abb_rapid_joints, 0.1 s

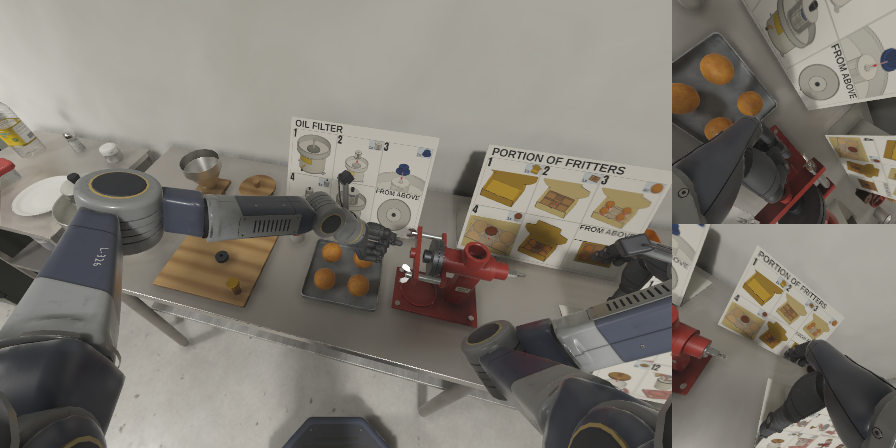R joints 22 37 39 116 -1 -115 -37, 360 -477 1070, -1 0 -100, 91 -42 -1, 96, tips 15 -12 123, 21 106 124, 4 106 125, -13 107 122, -28 104 102. L joints 11 80 -111 74 95 -28 133, 519 -150 973, -4 -96 -28, -38 -25 89, 0, tips 21 -44 80, 16 -57 127, 6 -44 74, -10 -40 66, -22 -39 60. Torso joints 669. Base. Head 0 50. Camera 114 -3 1525, 64 0 -77, 0 -100 0
T_ROB_R: MoveAbsJ [22.3,36.6,38.8,115.6,-1.1,-114.6,-37.1], vmax, fine, tool0;
T_ROB_R: g_MoveTo 96.0;
T_ROB_R: Set_thumb [15.0,-12.0,123.1];
T_ROB_R: Set_index [21.1,105.7,124.2];
T_ROB_R: Set_middle [4.0,106.3,125.3];
T_ROB_R: Set_ring [-12.5,106.7,121.6];
T_ROB_R: Set_little [-28.1,104.4,102.2];
T_ROB_L: MoveAbsJ [11.1,79.8,-110.5,73.7,95.0,-27.5,133.1], vmax, fine, tool0;
T_ROB_L: g_MoveTo 0.0;
T_ROB_L: Set_thumb [21.3,-44.1,80.2];
T_ROB_L: Set_index [15.6,-57.3,127.0];
T_ROB_L: Set_middle [5.7,-43.8,74.0];
T_ROB_L: Set_ring [-10.0,-40.4,66.2];
T_ROB_L: Set_little [-22.2,-38.8,59.7];
Set_torso [668.6];
Set_base [0.0,0.0,0.0];
Set_head [0.1,49.9];

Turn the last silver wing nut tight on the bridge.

T_ROB_R: MoveAbsJ [22.6,36.9,38.7,115.7,-1.1,-114.9,-37.2], vmax, fine, tool0;
T_ROB_R: Set_thumb [14.9,-12.0,123.1];
T_ROB_L: MoveAbsJ [14.8,85.3,-115.7,85.4,87.3,-23.5,146.4], vmax, fine, tool0;
T_ROB_L: Set_thumb [21.3,-44.2,80.0];
T_ROB_L: Set_index [16.8,-48.8,124.8];
T_ROB_L: Set_middle [5.7,-43.8,73.9];
T_ROB_L: Set_ring [-10.0,-40.4,66.1];
T_ROB_L: Set_little [-21.8,-39.3,60.0];
Set_torso [667.3];
Set_base [-0.2,0.0,0.0];
